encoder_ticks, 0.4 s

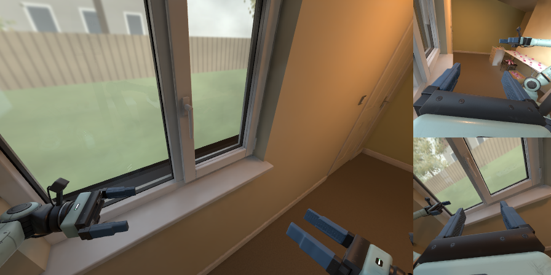R joints 15 -36 1 126 72 62 98, 278 -142 1309, 65 75 -8, 71 -65 -29, 79. L joints -5 -20 -42 106 57 97 74, 245 284 1275, 42 -90 -7, -90 -43 1, 94. Torso joints 333. Camera 43 21 1643, 84 20 -51, 23 -97 0
2219,1642,2062,3486,2870,2750,3161,79,1992,1820,1574,3258,2691,3149,2885,94,333

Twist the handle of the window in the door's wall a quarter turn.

2232,1712,2375,3441,3021,2418,3139,75,1992,1820,1574,3256,2692,3150,2886,94,333
